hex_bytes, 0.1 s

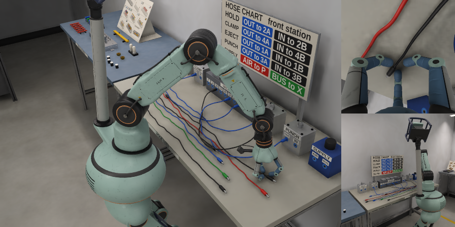R 305 1002 1016, 9 99 -9, 74 -1 67, 25, tips 0 -20 132, 18 10 133, -17 10 132. Base. Camera 1004, -4 56 83, 100 7 0

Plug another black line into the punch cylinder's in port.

802800806800800800D538008008007F37FD7FC800800800800800800
